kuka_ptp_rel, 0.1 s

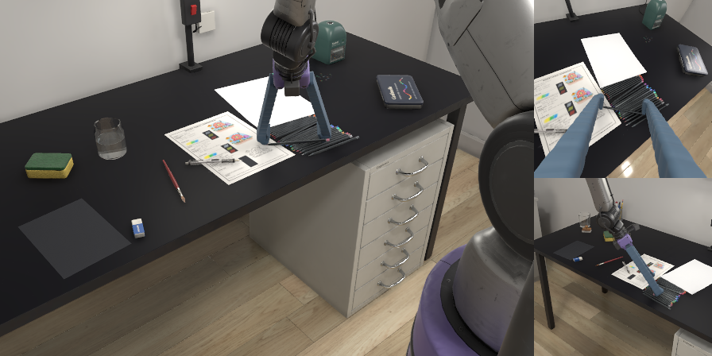R joints 24 54 108 56 -18 -36, 769 -440 31, 32 -42 -85, -73 -68 6, 128. Torso joints 199. Camera -49 502 765, 57 -59 -58, -72 -70 0

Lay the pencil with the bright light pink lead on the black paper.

PTP_REL {A1 -0.89, A2 0.12, A3 -0.39, A4 5.25, A5 -1.01, A6 -1.71}
